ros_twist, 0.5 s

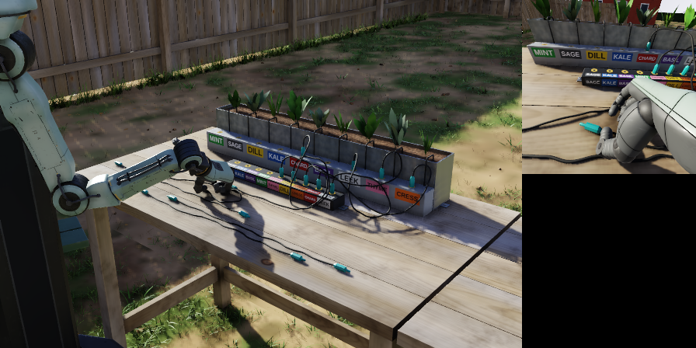R 259 491 7, -49 15 -86, 29 96 0, 15, tips 22 31 129, 23 78 130, 8 52 90, -14 48 80. Base. Camera 1554 -627 760, -64 67 -38, 73 68 -3

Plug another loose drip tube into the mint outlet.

twist: {linear: {x: -0.017, y: -0.001, z: 0.000}, angular: {x: 0.00, y: 0.00, z: 0.06}}
gripper: {position: 0.011}
thumb: {thumb_x: 0.000, thumb_y: 0.007, thumb_z: 0.000}
index: {index_x: 0.000, index_y: 0.000, index_z: 0.000}
middle: {middle_x: 0.000, middle_y: 0.000, middle_z: 0.000}
ring: {ring_x: 0.000, ring_y: 0.000, ring_z: 0.000}
cmd_vel: {linear: {x: 0.000, y: 0.000}, angular: {z: 0.000}}
